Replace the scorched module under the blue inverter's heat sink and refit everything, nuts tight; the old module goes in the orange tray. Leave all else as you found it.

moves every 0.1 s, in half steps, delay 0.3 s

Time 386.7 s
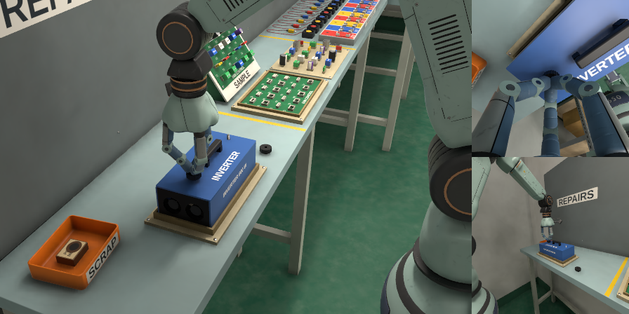C533 R478625437499600500600501493000t500493644i506503644m494504644e550519417

R500498500499412499500i502502502
R500500500499392499500
R500500500500384500500
R500500500499382501500
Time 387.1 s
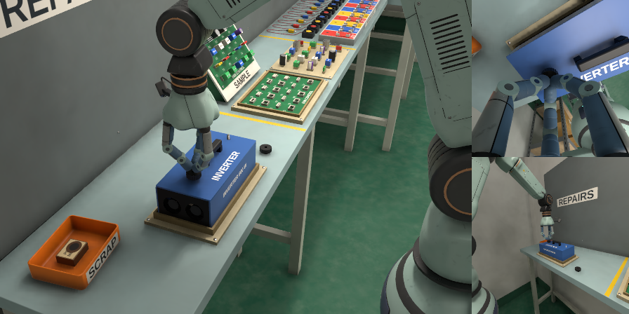C533 R479623437500600500597500524003t500490646i508504646m492504646e551518416

R500500500499380501500
R500500500500382500500
R500500500500384500500
R500500500499382499500
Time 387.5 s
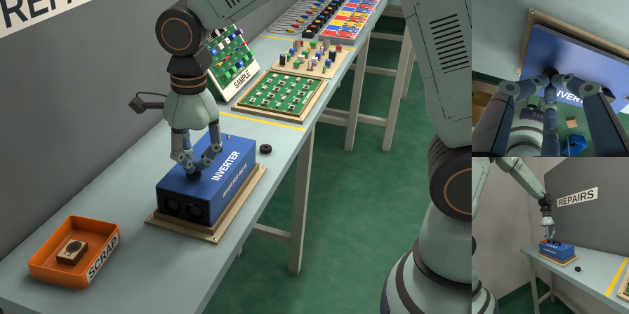C533 R479624437500600500544500590004t500490647i509505647m491505646e551518416

R500500500499380499500
R499500501499384501500
R500500500499382501500
R500500500500382500500
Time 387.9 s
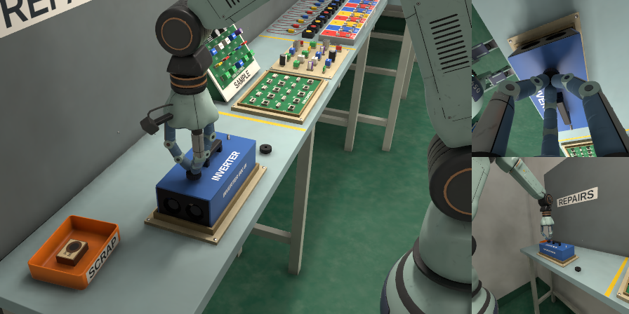C533 R479623437500600500458500591004t500490647i509505647m491505646e551518416

R500500500500382500500
R500500500500382500500
R500500500500384500500
R500500500500382500500
